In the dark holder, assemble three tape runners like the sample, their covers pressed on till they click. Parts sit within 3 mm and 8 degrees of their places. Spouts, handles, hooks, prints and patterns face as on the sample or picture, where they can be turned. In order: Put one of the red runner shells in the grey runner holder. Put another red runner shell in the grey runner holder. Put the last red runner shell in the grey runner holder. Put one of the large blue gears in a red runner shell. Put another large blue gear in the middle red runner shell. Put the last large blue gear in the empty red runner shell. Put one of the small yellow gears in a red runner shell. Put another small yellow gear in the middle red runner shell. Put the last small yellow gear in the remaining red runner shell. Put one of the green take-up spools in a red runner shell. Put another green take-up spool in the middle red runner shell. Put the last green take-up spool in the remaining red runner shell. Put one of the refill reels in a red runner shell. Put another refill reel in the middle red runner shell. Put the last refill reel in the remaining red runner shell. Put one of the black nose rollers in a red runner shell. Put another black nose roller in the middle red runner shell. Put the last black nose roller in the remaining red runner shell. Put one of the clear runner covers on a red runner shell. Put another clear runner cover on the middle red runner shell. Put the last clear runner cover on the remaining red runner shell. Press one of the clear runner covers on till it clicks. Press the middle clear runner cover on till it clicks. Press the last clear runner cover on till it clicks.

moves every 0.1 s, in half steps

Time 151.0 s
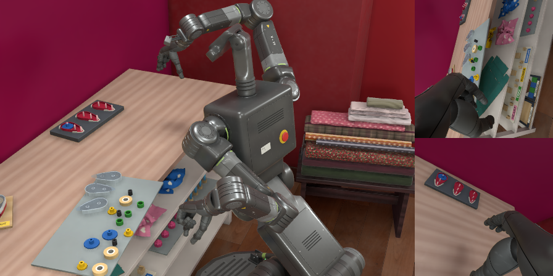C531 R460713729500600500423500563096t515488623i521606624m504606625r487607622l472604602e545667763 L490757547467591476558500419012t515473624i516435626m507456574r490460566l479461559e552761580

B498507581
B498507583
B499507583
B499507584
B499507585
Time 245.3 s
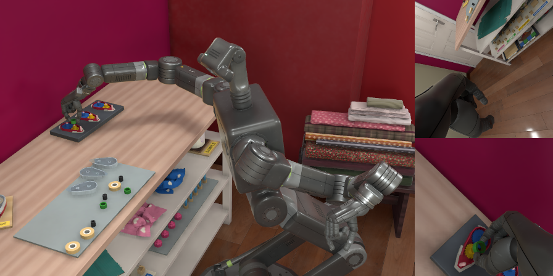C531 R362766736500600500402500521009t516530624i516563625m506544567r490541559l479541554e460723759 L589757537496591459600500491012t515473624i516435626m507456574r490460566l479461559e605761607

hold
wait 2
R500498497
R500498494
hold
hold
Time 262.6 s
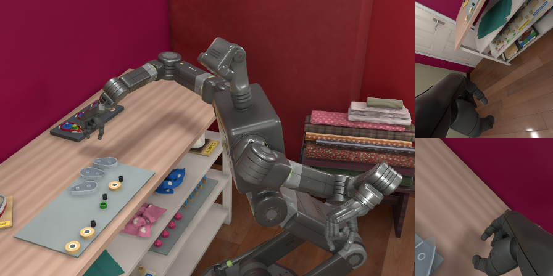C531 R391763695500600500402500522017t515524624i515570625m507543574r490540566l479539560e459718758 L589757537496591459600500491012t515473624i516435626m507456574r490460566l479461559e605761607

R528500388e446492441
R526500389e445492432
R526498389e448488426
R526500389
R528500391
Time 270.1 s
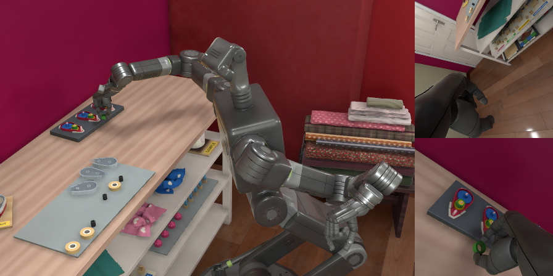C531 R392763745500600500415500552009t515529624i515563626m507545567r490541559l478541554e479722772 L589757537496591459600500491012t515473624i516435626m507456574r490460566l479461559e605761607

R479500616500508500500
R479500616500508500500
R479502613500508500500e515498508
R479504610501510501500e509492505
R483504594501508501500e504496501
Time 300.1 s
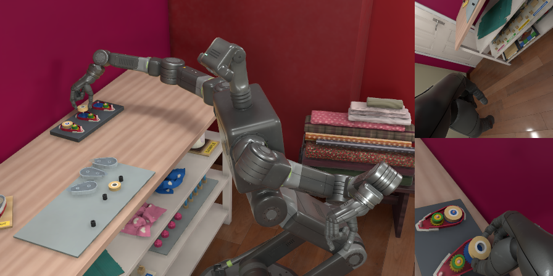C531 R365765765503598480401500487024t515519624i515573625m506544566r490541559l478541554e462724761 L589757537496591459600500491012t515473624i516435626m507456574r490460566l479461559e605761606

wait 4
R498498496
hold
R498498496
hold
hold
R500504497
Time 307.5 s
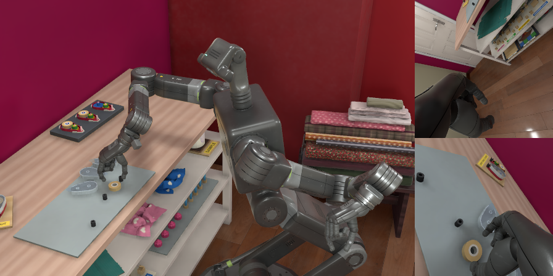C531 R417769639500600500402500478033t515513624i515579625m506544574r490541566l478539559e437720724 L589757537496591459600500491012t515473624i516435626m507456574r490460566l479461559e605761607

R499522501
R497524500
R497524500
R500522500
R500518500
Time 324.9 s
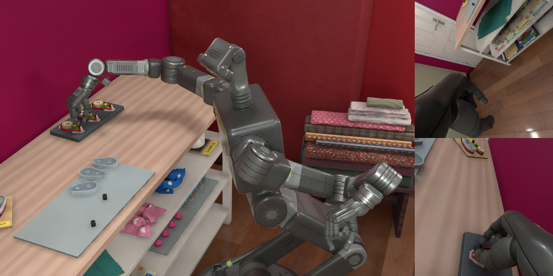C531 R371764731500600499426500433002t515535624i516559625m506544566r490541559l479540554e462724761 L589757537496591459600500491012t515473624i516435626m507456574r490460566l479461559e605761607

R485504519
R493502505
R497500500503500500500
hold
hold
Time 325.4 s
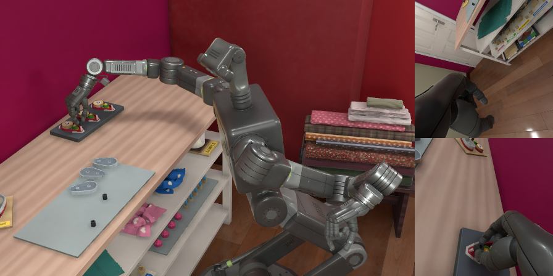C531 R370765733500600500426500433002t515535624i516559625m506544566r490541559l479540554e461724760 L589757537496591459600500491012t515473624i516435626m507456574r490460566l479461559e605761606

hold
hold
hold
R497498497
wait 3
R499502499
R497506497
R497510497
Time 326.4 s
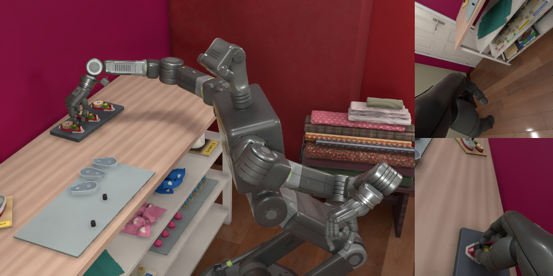C531 R369765733500600500426500433002t515535624i516559625m506544566r490541559l479540554e461724760 L589757537496591459600500491012t515473624i516435626m507456574r490460566l479461559e605761607

R497510497
R497510497
R497510497
R499512499
R499516499
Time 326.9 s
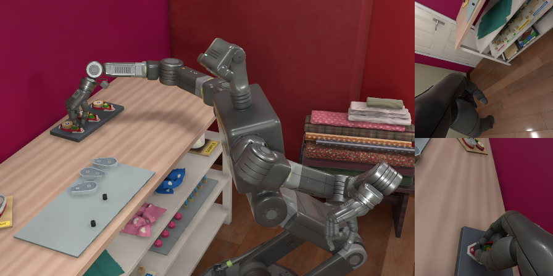C531 R369768732500600500426500433002t515535624i516559625m506544566r490541559l479540554e461725760 L589757537496591459600500491012t515473624i516435626m507456574r490460566l479461559e605761607

R499520499
R499520499
R499514499
R499510499t502506499r499501499l500500499
hold
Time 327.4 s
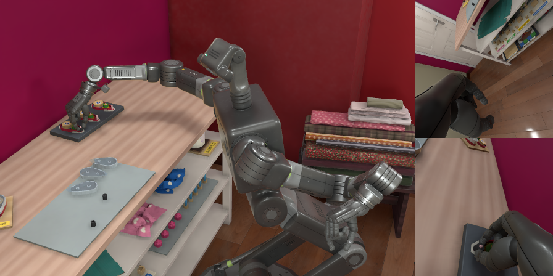C531 R369772733500600500426500433002t515534624i516559625m506544566r490541559l478540554e461727760 L589757537496591459600500491012t515473624i516435626m507456574r490460566l479461559e605761607

hold
hold
Rt500503499i500497499
Rt499500500i500500501
Rt500499500i500501500
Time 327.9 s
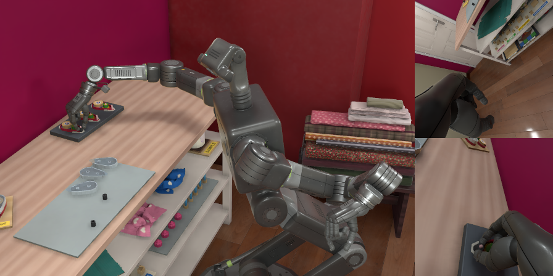C531 R369772733500600500426500433003t516533625i516559626m506544566r490542559l478540553e461727760 L589757537496591459600500491012t515473624i516435626m507456574r490460566l479461559e605761607

Rt500498500i500502500
Rt500498500i499503500
Rt500497500i499504500
Ri499505500
Ri499506501
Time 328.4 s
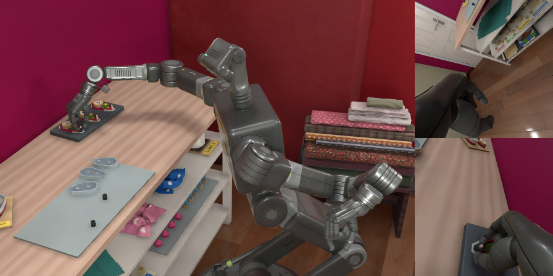C531 R369772733500600500426500433007t516530625i516561624m506544566r490542559l478540553e461727760 L589757537496591459600500491012t515473624i516435626m507456574r490460566l479461559e605761607

Ri499506501
Ri499506501
R497496497i499506501
R497486497i499506501
R498474496t500498500i499509501m500500502r500500502l500500502e500484500
R498462493i500506501r500499505
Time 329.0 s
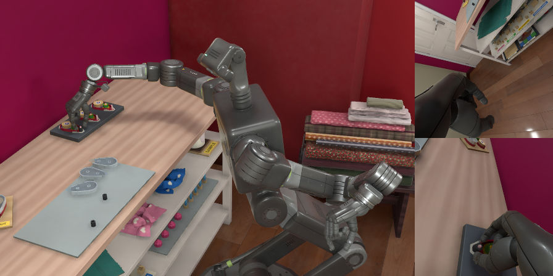C531 R369770733500600500426500433011t516529625i515567626m506544566r490542559l478540554e461726760 L589757537496591459600500491012t515473624i516435626m507456574r490460566l479461559e605761607

R505458483i500499500m500500502
R514466464t499499500i500496500m500500502r500499504l500500502
R522476442m500500502
R530488419m500500502r500500502
R536498403m500500502l501500502
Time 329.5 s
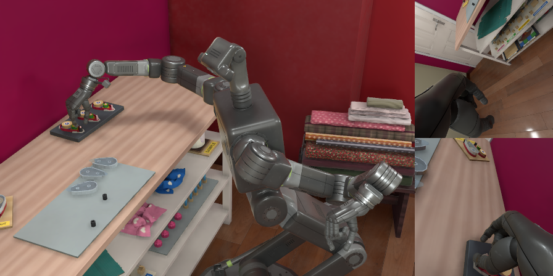C531 R373763722500600500426500433012t515528625i515566626m507543569r490540565l478540557e462723761 L589757537496591459600500491012t515473624i516435626m507456574r490460566l479461559e605761607

R538500395m500500502r500500501e501492501
R539500393m500500502e497490497
R539498393m500500502l500499501e490492491
R541500392m500500502e484494485
R541498392m500500502e478494480
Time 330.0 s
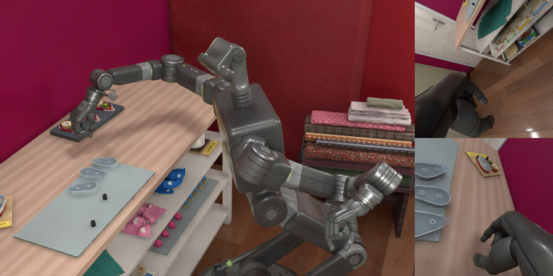C531 R383763695500600501426500433012t515528625i515566626m507543572r490540566l478539559e461721760 L589757537496591459600500491012t515473624i516435626m507456574r490460566l479461559e605761607

R541500392l501500501e472492472
R539500393e468490466
R541500394
R542502393
R539500393
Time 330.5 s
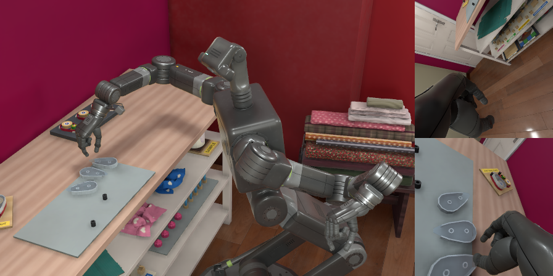C531 R394763668500600500426500433012t515528625i515566626m507543574r490540566l479539560e452719751 L589757537496591459600500491012t515473624i516435626m507456574r490460566l479461559e605761607

R539498393
R539500393e457488434
R541502394e458486427
R541506394e460490424
R541510394e463496418
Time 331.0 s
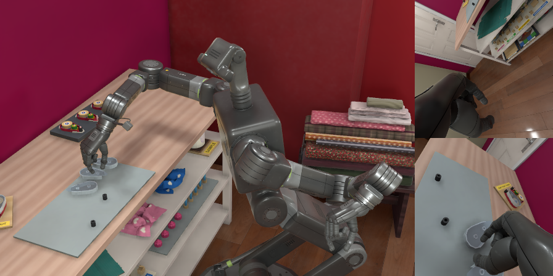C531 R405763641500600500426500433012t515528625i515566626m507543574r490540566l479539560e442717734 L589757537496591459600500491012t515473624i516435626m507456574r490460566l479461559e605761607

R536516406e469500421
R530520419e476504430
R519518442
R511516467
R504510487
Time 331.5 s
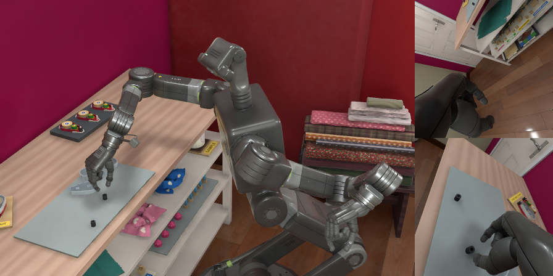C531 R412767623500600500426500433012t515528625i515566626m507543574r490540566l479539560e436718718 L589757537496591459600500491012t515473624i516435626m507456574r490460566l479461559e605761607

hold
R499500501
hold
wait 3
R497500503
hold
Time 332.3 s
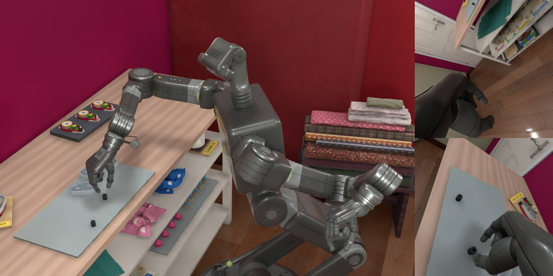C531 R412768623500600500426500433012t515528625i515566626m507543574r490540566l479539560e436718718 L589757537496591459600500491012t515473624i516435626m507456574r490460566l479461559e605761607

hold
hold
R497508500
R497514500
R497522500
R499526501
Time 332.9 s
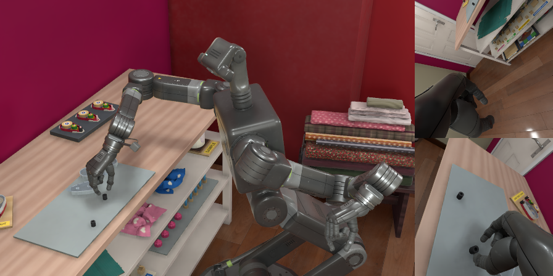C531 R412771623500600500426500433012t515528625i515566626m507543574r490540566l479539560e436720718 L589757537496591459600500491012t515473624i516435626m507456574r490460566l479461559e605761607

R499526501
R497522500
R497516500
R497510500
hold
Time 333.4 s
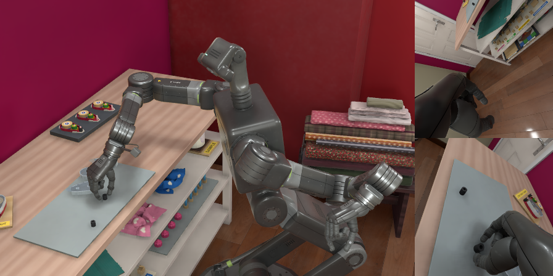C531 R412776623500600500426500433012t515528625i515566626m507543574r490540566l479539560e436723718 L589757537496591459600500491012t515473624i516435626m507456574r490460566l479461559e605761607

hold
Rt500504500i500496500
Rt500507500i500494500
Ri501493500
Rt500506500i501493500
hold
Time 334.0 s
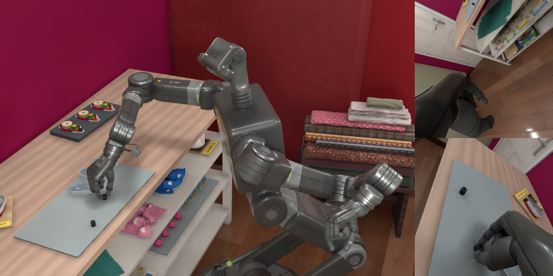C531 R412775623500600500426500433003t515533625i516560626m507543574r490540566l479539560e436723718 L589757537496591459600500491012t515473624i516435626m507456574r490460566l479461559e605761607

Rt501506498i501495498l500500499
Rt501507497i501493497m500500497r500500497l500500497
R499492501
R499480501m500500497r500500497l501500497
R497464503i501494498m500500497r500500497l501501498
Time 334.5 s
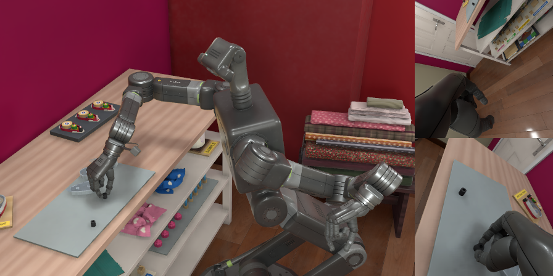C531 R412774623500600500426500433002t515534624i516559626m507543571r490540563l479539557e436722719 L589757537496591459600500491012t515473624i516435626m507456574r490460566l479461559e605761607

R496454510e503470508
R492450530m500500497r500501498l500501498e509470526
R485454553e515476549
R479470580e525490571
R474482601m500501499r500501499e536498589
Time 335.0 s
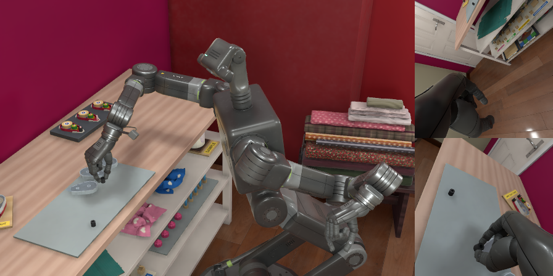C531 R409763633500600500426500433002t515534624i516559626m507543567r490541560l478541554e439716728 L589757537496591459600500491012t515473624i516435626m507456574r490460566l479461559e605761607

R472492612e545504597
R471498616e550508594
R471502616e553512585
R471502613e557512580
R469500615e558508570
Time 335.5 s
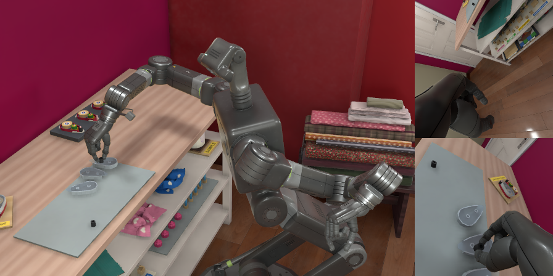C531 R403762662500600500426500433002t515534624i516559626m507544567r490542560l479541554e452718750 L589757537496591459600500491012t515473624i516435626m507456574r490460566l479461559e605761607

R469500615
R471500613
R471500613
R471500613
R469500615
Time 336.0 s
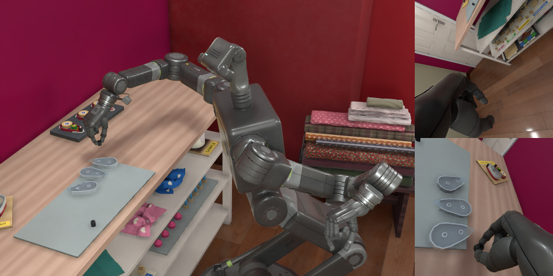C531 R396762691500600500426500433002t515534624i516559626m507544567r490542560l479541554e466721764 L589757537496591459600500491012t515473624i516435626m507456574r490460566l479461559e605761607

R471500613
R471500613e535500524
R471498613e529498518
R471498613e525500514
R471498613e516502509
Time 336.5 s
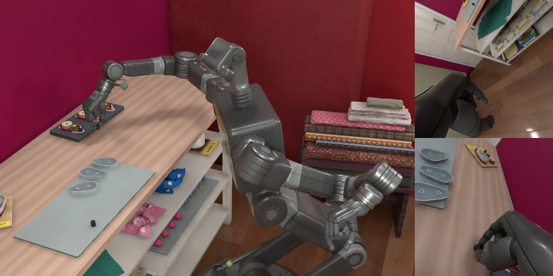C531 R389762721500600500426500433002t515534624i516559626m507544567r490542560l479541554e475722770 L589757537496591459600500491012t515473624i516435626m507456574r490460566l479461559e605761607

R471502613e509500505
R471502613
R472504609
R475506593
R480508573
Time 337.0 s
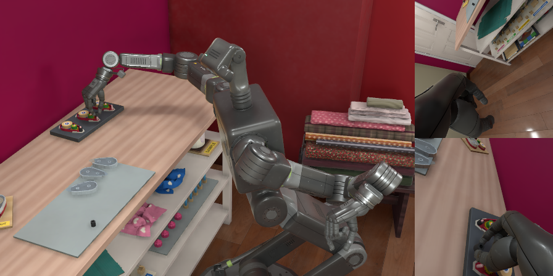C531 R383763749500600500426500433002t515534624i516559626m507544567r490542560l479541554e475723770 L589757537496591459600500491012t515473624i516435626m507456574r490460566l479461559e605761606

R486506546
R491504525
hold
hold
hold
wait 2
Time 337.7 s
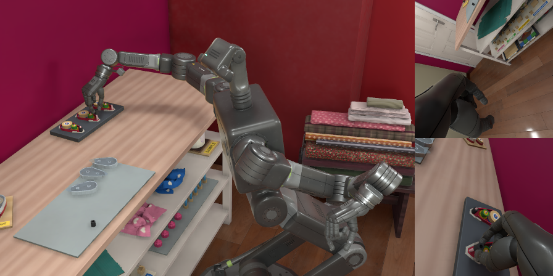C531 R381765756500600500426500433002t515534624i516559626m507544567r490542560l479541554e473723769 L589757537496591459600500491012t515473624i516435626m507456574r490460566l479461559e605761606

R498498496
hold
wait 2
R497502497
R497506497
R497508497
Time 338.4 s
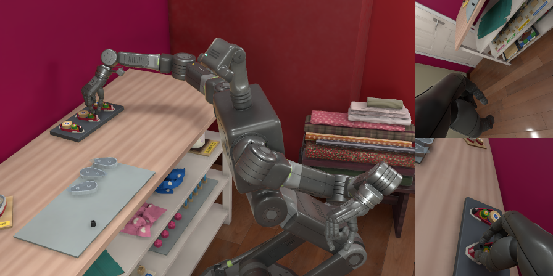C531 R381765756500600500426500433002t515534624i516559626m507544567r490542560l479541554e473723769 L589757537496591459600500491012t515473624i516435626m507456574r490460566l479461559e605761606

R499508499
R499508499
R499508499
R499512499
R499516499
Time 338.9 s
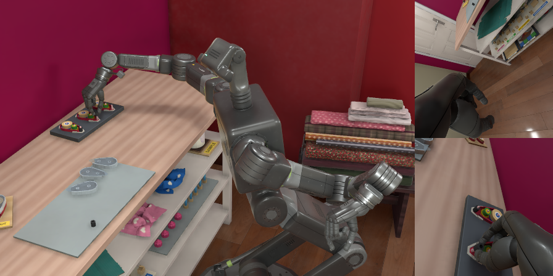C531 R381768756500600500426500433002t515534624i516559626m507544567r490542560l479541554e473724769 L589757537496591459600500491012t515473624i516435626m507456574r490460566l479461559e605761606

R499518499
R499518499
R499514499
R500510497
hold
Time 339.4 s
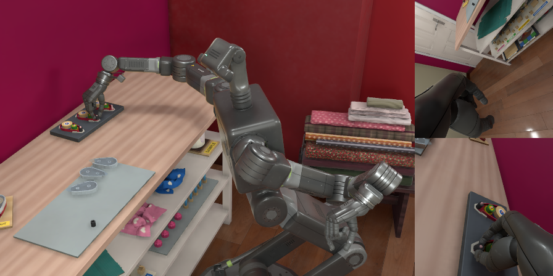C531 R381772756500600500426500433002t515534624i516559626m507544567r490542560l479541554e473725769 L589757537496591459600500491012t515473624i516435626m507456574r490460566l479461559e605761606

hold
R497500497t500505499
Rt500504499i501495499
Rm500500501
Rt500503499i500498499
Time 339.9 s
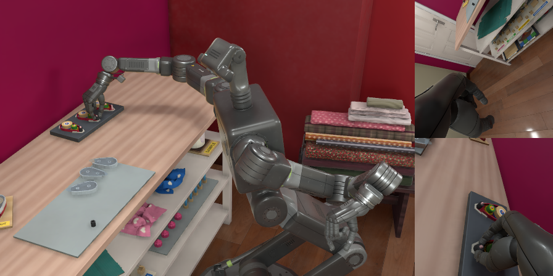C531 R381772756500600500426500433003t515534625i516558626m507544567r490542560l479541554e473725769 L589757537496591459600500491012t515473624i516435626m507456574r490460566l479461559e605761606

Rt500501500i499500500m500500499
Rt500499500i500501500m500500499
Rt500499500i500502500
Rt501498500i500503500
Rt500497500i499504500
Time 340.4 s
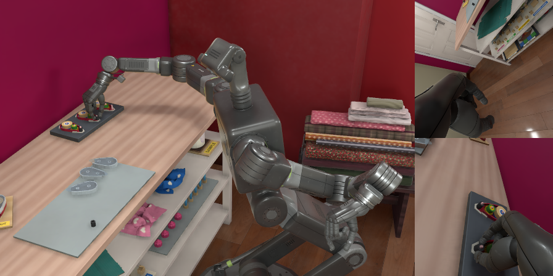C531 R381772756500600500426500433005t515532625i516559625m507544566r490542560l479541554e473725769 L589757537496591459600500491012t515473624i516435626m507456574r490460566l479461559e605761606

Ri499505500
Ri499506500
hold
Ri499506501
R499494499
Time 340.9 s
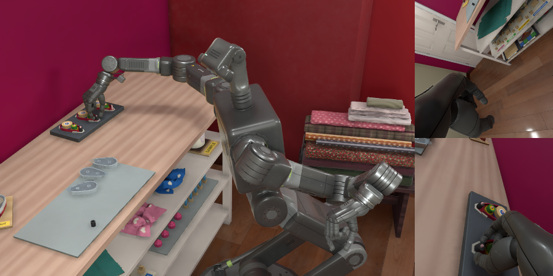C531 R381772756500600500426500433010t515529625i515564625m507544566r490542560l479541554e473725769 L589757537496591459600500491012t515473624i516435626m507456574r490460566l479461559e605761606

R499484499
R500472497t500499499m500499503r500500502l500500502
R500462494t500499500i500499500m500499505r500499504l500500503
R502462480500498500500t500499500m499500505r500499505
R505468459m499500504r500499503
